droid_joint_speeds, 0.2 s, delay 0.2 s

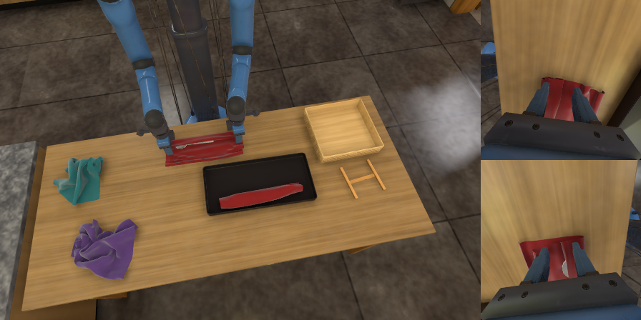R joints -6 -10 109 0 -99 -84, 370 -184 27, 0 0 -100, -100 0 0, 45. L joints -16 -9 108 0 -99 -75, 370 136 27, 0 1 -100, 100 0 0, 45. Torso joints 757. Base. Camera 1029 44 1121, -44 6 -90, 19 98 -2

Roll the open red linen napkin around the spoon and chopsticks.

[0.02, 0.21, -0.12, 0.01, -0.10, -0.02, 0.50, 0.02, 0.20, -0.13, 0.00, -0.07, -0.02, 0.50, 0.000, 0.000, 0.000, 0.00]
